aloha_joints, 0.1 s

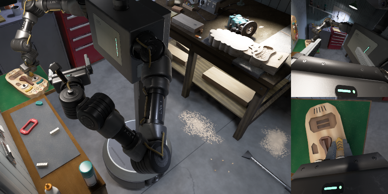R joints 76 61 -115 96 -62 -40 18, 443 -572 61, 17 -47 -87, -94 -33 0, 21. L joints 55 47 -21 126 -50 47 -83, 359 131 549, -35 -94 -7, -93 34 12, 110. Torso joints 816. Base. Camera 534 790 1056, -42 -53 -74, -79 61 0
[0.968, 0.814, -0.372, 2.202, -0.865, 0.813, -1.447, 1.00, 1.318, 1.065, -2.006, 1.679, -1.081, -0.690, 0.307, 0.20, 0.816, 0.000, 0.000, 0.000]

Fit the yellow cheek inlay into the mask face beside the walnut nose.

[0.968, 0.814, -0.372, 2.202, -0.865, 0.813, -1.447, 1.00, 1.310, 1.061, -2.006, 1.671, -1.070, -0.690, 0.301, 0.00, 0.816, 0.000, 0.000, 0.000]
